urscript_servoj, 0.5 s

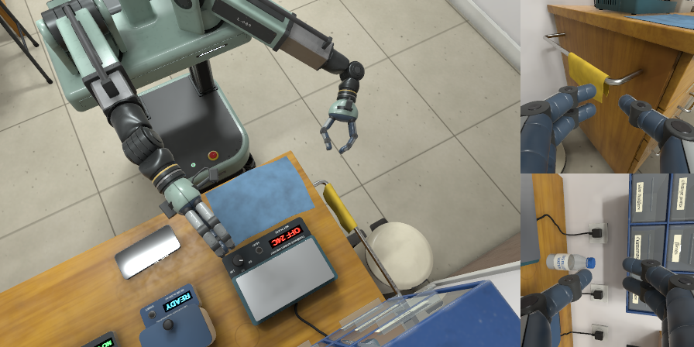R joints -4 101 76 20 -25 -20, 769 -86 1050, 96 21 -21, 20 5 98, 32, tips 0 -25 145, 12 24 146, -12 24 146. L joints 44 67 122 78 -80 -22, 586 356 724, 72 -65 -26, -67 -74 0, 23, tips 0 21 146, 12 -20 146, -12 -20 146. Torso joints 494. Camera 921 -82 1720, -34 17 -92, 47 88 -1
servoj([-0.0669, 1.7673, 0.076, 0.3525, -0.4291, -0.3555]) # right
rq_move(190) # right
set_thumb([0.000, -0.025, 0.145]) # right
set_index([0.012, 0.024, 0.146]) # right
set_middle([-0.012, 0.024, 0.146]) # right
servoj([0.7603, 1.1620, 0.122, 1.3580, -1.3971, -0.3797]) # left
rq_move(208) # left
set_thumb([0.000, 0.021, 0.146]) # left
set_index([0.012, -0.020, 0.146]) # left
set_middle([-0.012, -0.020, 0.146]) # left
set_torso([0.494])

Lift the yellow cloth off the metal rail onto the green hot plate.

servoj([-0.0664, 1.7648, 0.076, 0.3546, -0.4269, -0.3580]) # right
rq_move(189) # right
set_index([0.012, 0.024, 0.147]) # right
set_middle([-0.012, 0.024, 0.147]) # right
servoj([0.7598, 1.1598, 0.123, 1.3579, -1.3963, -0.3811]) # left
set_torso([0.442])
